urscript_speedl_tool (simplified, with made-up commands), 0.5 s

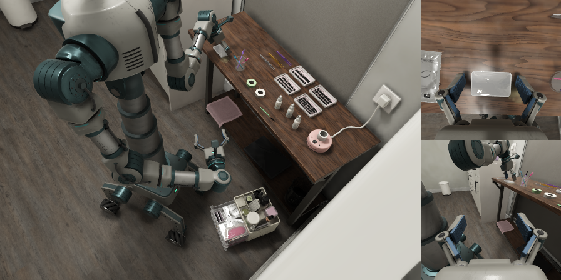R 28 983 675, -17 7 98, 98 -8 18, 96. L 97 994 1206, 40 88 24, 52 -1 -86, 96. Base. Camera 1772, 3 84 55, 100 -3 0

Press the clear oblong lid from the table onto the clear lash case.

right: speedl(in_tool([0.000, 0.000, 0.000, 0.00, 0.00, 0.00]), a=5)
right: rq_move(0)
left: speedl(in_tool([-0.006, 0.000, 0.009, 0.00, 0.00, 0.00]), a=5)
left: rq_move(0)
set_base([0.000, 0.000, 0.000])
